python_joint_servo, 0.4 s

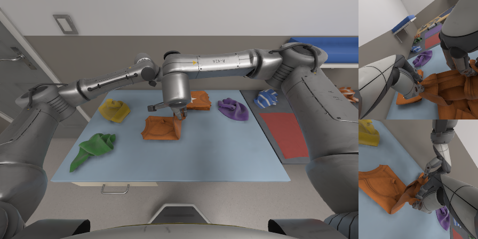R joints 90 35 -72 115 -121 99 -94, 512 -3 942, 0 -18 -98, 100 9 -2, 0, tips 17 44 135, 22 59 135, 8 58 136, -11 51 131. L joints 69 45 -58 105 87 -52 -2, 650 1 941, 0 -18 -98, -31 94 -17, 0, tips 16 -36 134, 25 -52 135, 5 -52 136, -11 -52 131. Torso joints 644. Base. Head 0 48. Camera 135 1 1340, 67 0 -75, 0 -100 0
right.servo_j([1.569, 0.617, -1.253, 2.003, -2.108, 1.726, -1.643])
right.gripper.move(0.000)
right.move_thumb(0.017, 0.044, 0.135)
right.move_index(0.022, 0.059, 0.135)
right.move_middle(0.008, 0.058, 0.136)
right.move_ring(-0.011, 0.051, 0.131)
left.servo_j([1.205, 0.792, -1.017, 1.824, 1.517, -0.905, -0.037])
left.gripper.move(0.000)
left.move_thumb(0.016, -0.036, 0.134)
left.move_index(0.025, -0.052, 0.135)
left.move_middle(0.005, -0.052, 0.136)
left.move_ring(-0.011, -0.052, 0.131)
torso.move(0.644)
base.move(0.000, 0.000, 0.000)
head.move(-0.001, 0.837)

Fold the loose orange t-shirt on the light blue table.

right.servo_j([1.584, 0.572, -1.263, 1.968, -2.108, 1.737, -1.648])
right.move_thumb(0.023, 0.086, 0.111)
right.move_index(0.021, 0.038, 0.125)
right.move_middle(0.006, 0.043, 0.129)
right.move_ring(-0.011, 0.052, 0.131)
left.servo_j([1.179, 0.820, -0.997, 1.831, 1.546, -0.895, -0.074])
left.move_thumb(0.021, -0.077, 0.113)
left.move_index(0.019, -0.030, 0.124)
left.move_middle(0.006, -0.039, 0.128)
